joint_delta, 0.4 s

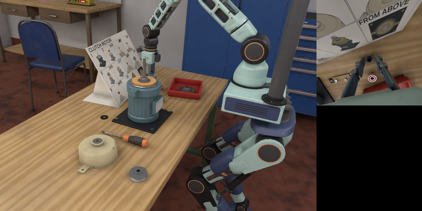R joints -1 46 -18 96 19 41 -26, 542 -109 24, -1 0 -100, -1 -100 0, 36. Torso joints 265. Base. Camera -41 1136 606, 35 -82 -46, -91 -41 4

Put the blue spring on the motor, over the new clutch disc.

R500500500500500500500464 B500500500
